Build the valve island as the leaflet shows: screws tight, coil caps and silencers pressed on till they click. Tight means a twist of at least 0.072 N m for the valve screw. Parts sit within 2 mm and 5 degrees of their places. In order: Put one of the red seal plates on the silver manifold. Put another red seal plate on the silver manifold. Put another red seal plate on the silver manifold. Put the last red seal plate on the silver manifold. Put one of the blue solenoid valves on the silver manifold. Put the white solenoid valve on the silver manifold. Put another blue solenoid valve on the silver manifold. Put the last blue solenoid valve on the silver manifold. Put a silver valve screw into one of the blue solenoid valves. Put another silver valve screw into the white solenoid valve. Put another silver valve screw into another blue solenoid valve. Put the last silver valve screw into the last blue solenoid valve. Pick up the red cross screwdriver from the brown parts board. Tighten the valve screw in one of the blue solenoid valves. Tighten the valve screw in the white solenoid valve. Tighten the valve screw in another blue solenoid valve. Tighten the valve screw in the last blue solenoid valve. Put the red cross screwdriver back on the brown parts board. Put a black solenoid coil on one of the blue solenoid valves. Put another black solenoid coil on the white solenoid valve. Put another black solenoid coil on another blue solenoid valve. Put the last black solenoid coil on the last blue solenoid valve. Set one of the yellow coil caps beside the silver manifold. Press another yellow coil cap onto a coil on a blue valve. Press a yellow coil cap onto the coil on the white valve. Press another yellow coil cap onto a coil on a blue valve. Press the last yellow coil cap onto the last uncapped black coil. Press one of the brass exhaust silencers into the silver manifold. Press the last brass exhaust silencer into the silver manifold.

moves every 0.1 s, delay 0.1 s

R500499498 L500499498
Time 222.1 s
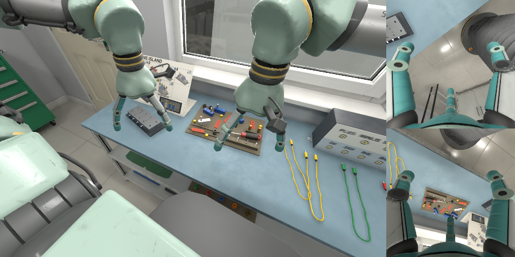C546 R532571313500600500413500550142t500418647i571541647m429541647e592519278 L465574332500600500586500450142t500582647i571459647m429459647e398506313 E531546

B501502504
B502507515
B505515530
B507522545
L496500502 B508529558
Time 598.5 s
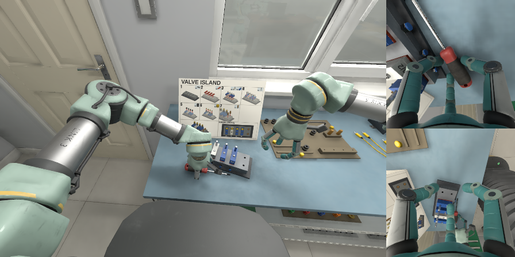C546 R575613333500600500441500420052t500466647i530517646m471517647e626551284 L506651335504598520483520404038t500531647i521488647m477486647e442559328 E505546

Li495503500
Li495503500
Lt500499500i498501499m502502499
Lt500495499i495503497m507504498
Lt500491498i492506495m510506496
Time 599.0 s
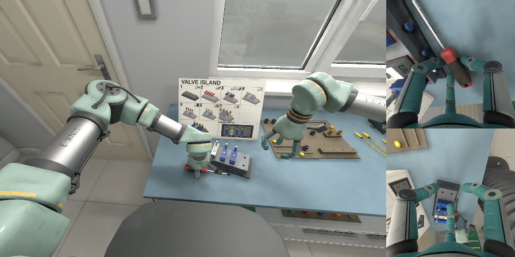C546 R575613333500600500441500420052t500466647i530517646m471517647e626551284 L506651335504598520483520404035t500532647i516491648m477487647e442559328 E505546

Lt500491497i491506495m509506496
Lt500490497i492507496
Lm505505498
Lt500491497
L499491499i494507496
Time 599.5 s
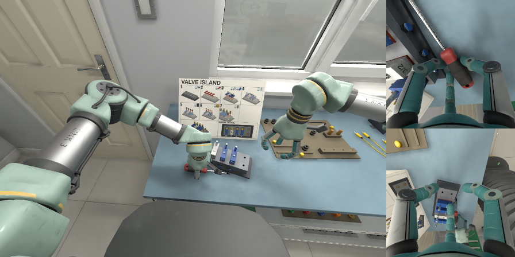C546 R575613333500600500441500420052t500466647i530517646m471517647e626551284 L506651335504598520483520404029t500530647i513491646m482489645e442559328 E505546

L499478499
L498463499
L497455498500498499500i495508496m503506498e491472499
L496459497499492497500e485480499
L496473497497482493500
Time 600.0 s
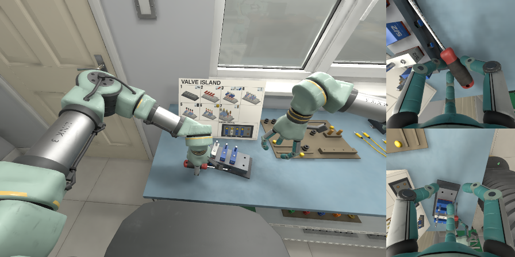C546 R575613333500600500441500420052t500466647i530517646m471517647e626551284 L506642335504598520483520404028t500530647i513491646m483489646e440551328 E505546

L496483499495475489500
L496492498494471487500
L496492498494470487500i496509496m503505498
L497491498494469487500
L496491498493469488500
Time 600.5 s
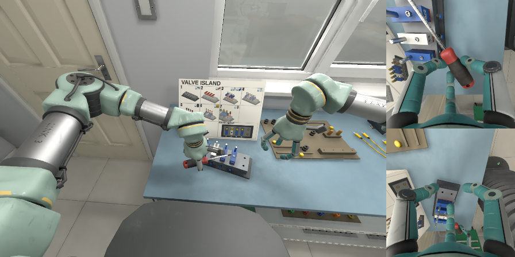C546 R575613333500600500441500420052t500466647i530517646m471517647e627552284 L505633334513598516522513403028t500530647i513492646m482489646e430554327 E505546

L496491498492470488500
L496491498491470488500i496508497m501505499
L496492498490471488500
L495492497490471489500
L495492497489471489500
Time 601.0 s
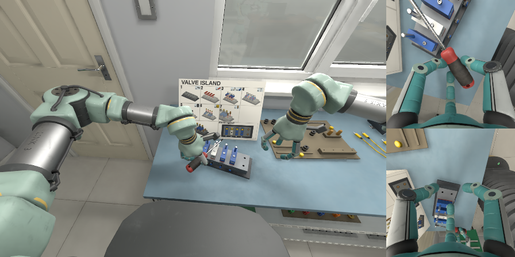C546 R575613333500600500441500420052t500466647i530517646m471517647e627552284 L504629334524596513565493424029t500531647i513492646m482490645e420561325 E505546

L495492497489470489500
L496491498488471489500
L496492498487471490500
L496492497486472490500
L496492497485472490500
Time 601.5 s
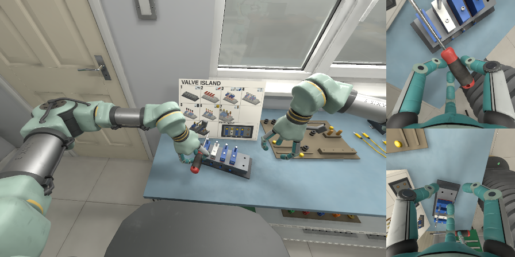C546 R576613333500600500441500420052t500466647i530517646m471517647e627552284 L502626333535593509589470465028t500531647i513492646m482490646e412569321 E505546

L495491497485472490500
R495497499500499502500 L495491498485472491500
R488494498500498505500 L495492497484472491500
R479490498501497509500 L496492497483473492500
R470487497501495513500 L496492497482473492500
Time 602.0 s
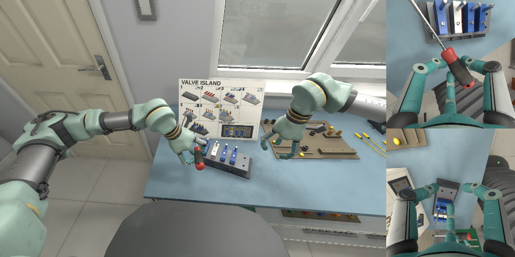C546 R574613333497600500441498419052t500466647i530517646m471517647e627552284 L501622332546589505587454515028t500531647i513492646m482490646e405576316 E505546

R465485497502494516500 L496492498482474492500
R462484497502493517500 L496492497481474492500
R462483496503493517500 L496492498481474492500
R462483497503494517500 L496491497480474492500
R462484497504494517500 L496492497479475493500
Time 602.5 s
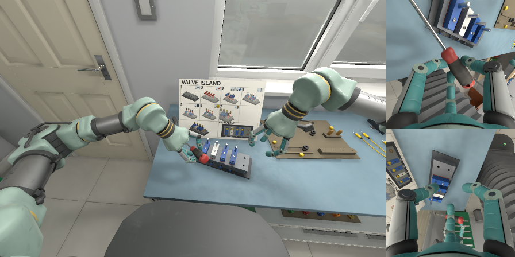C546 R560607332477597501449489414052t500466647i530517646m471517647e626555285 L500620332555584501568454557028t500531647i513492646m482490646e400583311 E505546

R462484497504494518500 L496492497479476493500
R462484496504494518500 L496492498478476493500
R462484496504494518500 L496492498478476493500
R462484496505495517500 L496492497477477494500
R462484497506495517500 L496492497477478494500
